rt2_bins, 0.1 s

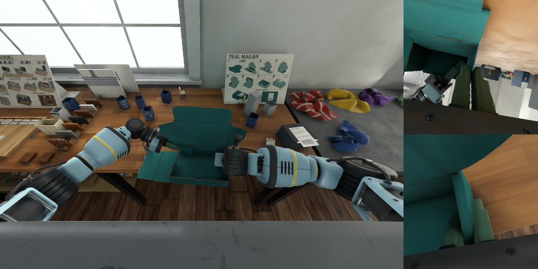R 466 -110 829, 53 -5 -85, -9 -100 0, 9. L 519 104 843, -17 -88 -44, 98 -19 -1, 4. Base. Head 0 50. Camera 164 0 1361, 64 0 -77, 0 -100 0

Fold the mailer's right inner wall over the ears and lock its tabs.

0 128 128 125 129 128 129 255 128 128 128 128 128 128 255 128 128 128 128 128
